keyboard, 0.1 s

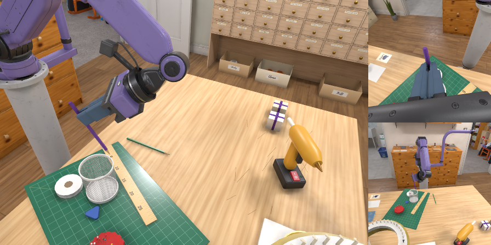R -190 331 414, -84 54 -2, -2 0 100, 5. Camera 577, 2 64 77, 100 -4 0

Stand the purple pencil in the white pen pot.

> a9 f1 s3 q1 j2 x5
